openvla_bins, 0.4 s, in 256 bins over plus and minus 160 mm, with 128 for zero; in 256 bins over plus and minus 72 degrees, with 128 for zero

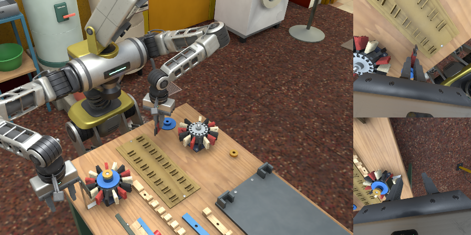R -320 236 957, -2 74 67, -78 40 -47, 50. L -68 24 1322, -3 75 66, -93 -26 25, 8. Base. Camera 1010, 2 -74 -67

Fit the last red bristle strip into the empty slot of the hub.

128 128 128 128 128 128 117 198 91 141 128 97 101 1 128 128 128
